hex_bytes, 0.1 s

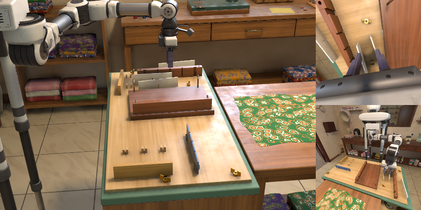R 34 625 1569, 0 100 -1, 10 -1 -100, 38. Base. Camera 743, -1 46 89, 100 2 0

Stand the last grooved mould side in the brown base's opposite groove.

8186EE844800800800A85800800800
